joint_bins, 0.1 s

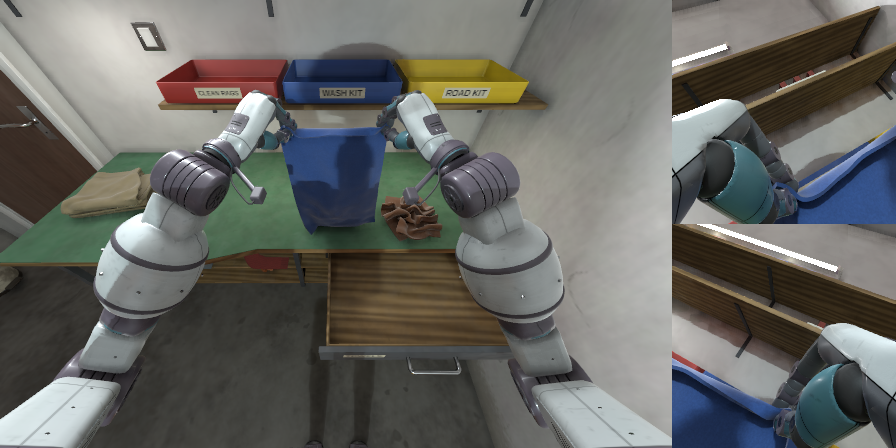R joints 40 28 -13 135 16 -46 22, 689 -115 1224, 80 32 -50, 47 18 87, 0, tips 19 52 152, 29 68 155, 6 65 153. L joints 42 32 -16 134 17 -45 26, 690 111 1223, 79 -34 -51, -46 20 -86, 0, tips 20 -47 153, 30 -63 155, 6 -62 154. Torso joints 499. Base. Head 0 49. Camera 182 0 1464, 66 0 -75, 0 -100 0

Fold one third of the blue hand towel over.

130 124 129 128 123 132 128 0 128 128 128 128 128 128 128 128 128 131 122 129 128 120 128 128 0 128 128 128 128 128 128 128 128 128 128 128 128 128 128 128
